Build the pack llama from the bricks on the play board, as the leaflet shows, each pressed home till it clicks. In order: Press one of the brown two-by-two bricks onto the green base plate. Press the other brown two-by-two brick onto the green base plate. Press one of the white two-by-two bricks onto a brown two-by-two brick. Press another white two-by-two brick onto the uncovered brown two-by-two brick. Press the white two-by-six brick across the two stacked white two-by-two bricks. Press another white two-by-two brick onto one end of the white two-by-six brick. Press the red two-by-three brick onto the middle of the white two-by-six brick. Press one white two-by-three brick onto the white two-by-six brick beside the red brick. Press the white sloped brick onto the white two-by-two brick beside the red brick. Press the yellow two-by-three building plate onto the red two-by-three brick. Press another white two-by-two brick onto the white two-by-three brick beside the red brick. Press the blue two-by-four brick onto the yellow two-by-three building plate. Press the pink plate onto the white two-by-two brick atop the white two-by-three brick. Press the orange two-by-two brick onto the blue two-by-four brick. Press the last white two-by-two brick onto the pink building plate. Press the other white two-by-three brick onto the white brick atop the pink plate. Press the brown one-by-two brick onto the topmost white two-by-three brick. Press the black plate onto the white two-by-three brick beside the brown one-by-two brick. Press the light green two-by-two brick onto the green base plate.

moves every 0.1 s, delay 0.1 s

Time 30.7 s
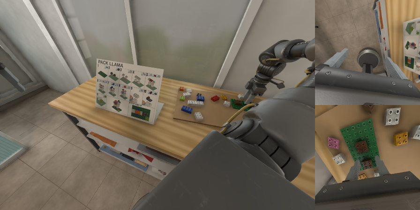C543 R635608378501600501460501409045e623514320 L381549313500600500578500563110e412492257 E461543

R450498507500509501500
R461499505499507501500
R473500503499505500500
R487500501
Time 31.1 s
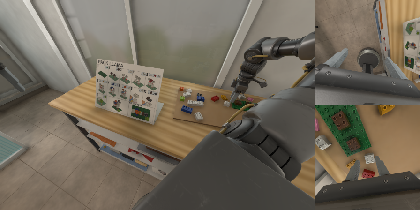C543 R617607380501600500450500414044e622514322 L381549313500600500578500563110e412492257 E461543

hold
hold
R500508500
R500516500
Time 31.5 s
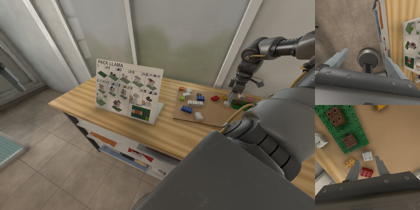C543 R616609380501600500449500414044e622515323 L381549313500600500578500563110e412492257 E461543

R500523500
R500524500
R500517499
R500508499
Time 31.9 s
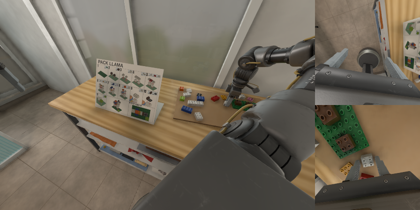C543 R616618380500600500449500414044e623520324 L381549313500600500578500563110e412492257 E461543

hold
R500500500
R500500500501500500460
R500500500500500500460
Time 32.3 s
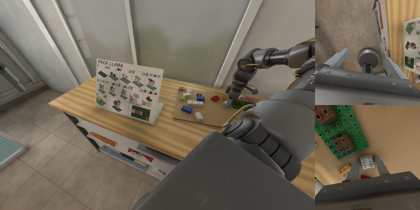C543 R617619380500600500449500414044e623521324 L381549313500600500578500563110e412492257 E461543

R500499500500500500460
R500499500500500500462
hold
hold
hold
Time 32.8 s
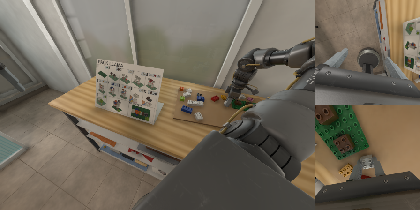C543 R617618380500600500449500414031e623521324 L381549313500600500578500563110e412492257 E461543

R500495500
R500488500
R501480499
R504476499500499500500
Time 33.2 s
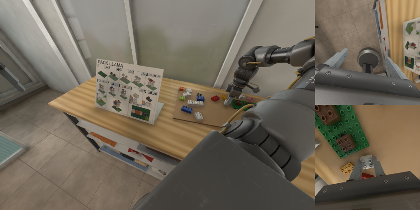C543 R617614380500600500450500414031e623518323 L381549313500600500578500563110e412492257 E461543

R514479500500495500500
R525488501500492501500
R534496502500489500500
R536501502500488500500
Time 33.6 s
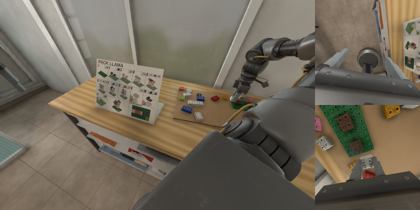C543 R627608380500600500459500409031e622514322 L381549313500600500578500563110e412492257 E461543

R527503501500492500500
R515503500500496499500
R506502500500498499500
hold
